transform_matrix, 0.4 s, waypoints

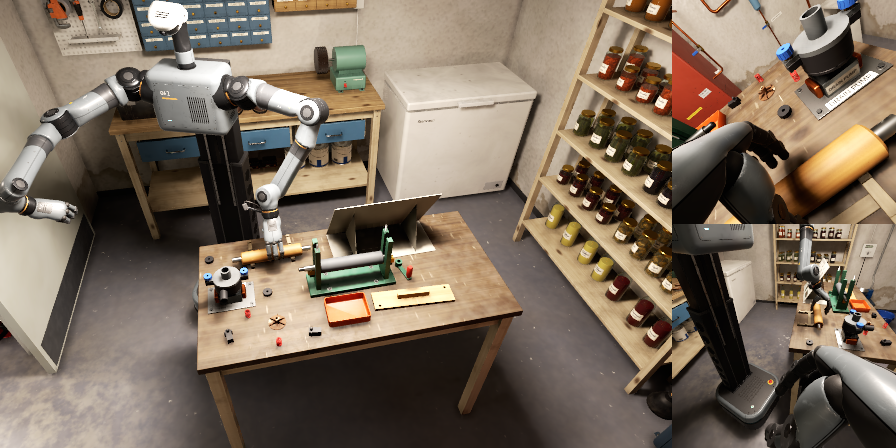R 532 -326 279, -50 -23 -83, -22 97 -14, 19, tips 17 22 123, 26 71 125, 6 44 75, -13 40 66. L 387 355 70, -14 -5 -99, -91 -38 15, 71, tips 17 -3 124, 28 -91 125, 6 -91 125, -17 -91 121. Base. Camera 1564 769 1288, -74 -10 -66, -14 99 1
right matrix: -0.836 -0.217 -0.504 0.532 -0.109 0.966 -0.234 -0.326 0.537 -0.141 -0.832 0.279; gripper: 0.019; thumb: 0.017 0.022 0.123; index: 0.026 0.071 0.125; middle: 0.006 0.044 0.075; ring: -0.013 0.040 0.066
left matrix: 0.386 -0.912 -0.138 0.387 -0.922 -0.383 -0.050 0.355 -0.007 0.146 -0.989 0.070; gripper: 0.071; thumb: 0.017 -0.003 0.124; index: 0.028 -0.091 0.125; middle: 0.006 -0.091 0.125; ring: -0.017 -0.091 0.121
base: 0.000 0.000 0.000

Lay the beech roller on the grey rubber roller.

right matrix: -0.833 -0.225 -0.505 0.531 -0.116 0.964 -0.238 -0.325 0.540 -0.139 -0.830 0.280
left matrix: 0.386 -0.912 -0.136 0.384 -0.922 -0.383 -0.050 0.353 -0.006 0.145 -0.989 0.046; gripper: 0.072; thumb: 0.017 -0.002 0.123; index: 0.027 -0.090 0.125; ring: -0.016 -0.092 0.121
